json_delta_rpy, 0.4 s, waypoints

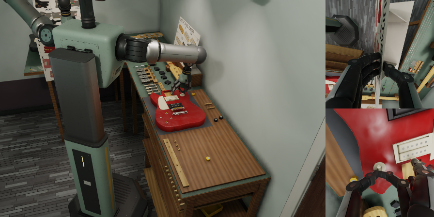R 548 -353 79, -4 10 -99, -42 90 10, 0, tips 0 -8 143, 23 78 145, 0 2 142, -23 78 145. L 433 414 401, 6 5 -100, 72 69 8, 0, tips 0 9 144, 23 -6 146, 0 -6 146, -23 -6 146. Base. Camera -1059 -747 1122, 77 26 -59, 33 -94 2

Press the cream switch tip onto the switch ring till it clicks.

{"right": {"position": {"x": -6.9, "y": -1.3, "z": -11.3}, "rotation": {"roll": 0.1, "pitch": 0.2, "yaw": 0.1}, "thumb": {"thumb_x": 0.0, "thumb_y": -3.4, "thumb_z": 1.8}, "index": {"index_x": 0.0, "index_y": 24.8, "index_z": -15.9}, "middle": {"middle_x": 0.0, "middle_y": 4.0, "middle_z": 5.0}, "ring": {"ring_x": 0.0, "ring_y": 24.7, "ring_z": -15.8}}, "left": {"position": {"x": 0.2, "y": 0.2, "z": 0.7}, "rotation": {"roll": 0.1, "pitch": -0.1, "yaw": 0.0}, "thumb": {"thumb_x": 0.0, "thumb_y": -21.8, "thumb_z": -12.9}, "index": {"index_x": 0.0, "index_y": 14.3, "index_z": -7.4}, "middle": {"middle_x": 0.0, "middle_y": 13.0, "middle_z": -7.0}, "ring": {"ring_x": 0.0, "ring_y": 13.9, "ring_z": -7.0}}, "base": {"forward": 0.0, "left": -0.1, "turn_left": 0.0}}
